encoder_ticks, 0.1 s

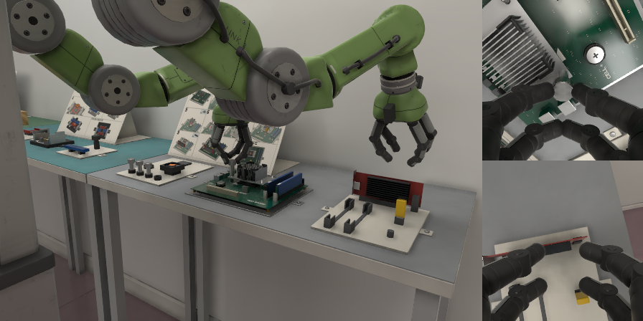R joints 18 -14 59 68 150 105 -130, 569 -336 1020, 42 -7 -90, -17 -99 0, 30, tips 18 -23 147, 18 23 147, -18 23 147, -18 -23 147. L joints -18 7 29 73 124 137 108, 522 76 958, 5 6 -100, -80 60 0, 13, tips 19 14 146, 18 -15 145, -18 -5 142, -18 5 142. Torso joints 838. Base. Camera -232 -488 1192, 79 56 -25, 58 -82 1
2247,1889,2715,2817,3755,3247,563,30,18,-23,147,18,23,147,-18,23,147,-18,-23,147,1847,2126,2384,2876,3458,3609,3271,13,19,14,146,18,-15,145,-18,-5,142,-18,5,142,838,0,0,2048

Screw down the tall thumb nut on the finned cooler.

2248,1888,2715,2817,3755,3247,563,30,18,-23,146,18,24,147,-18,24,147,-18,-24,147,1846,2114,2410,2856,3499,3568,2997,0,19,-4,138,18,10,134,-18,9,135,-18,-10,134,838,0,0,2048
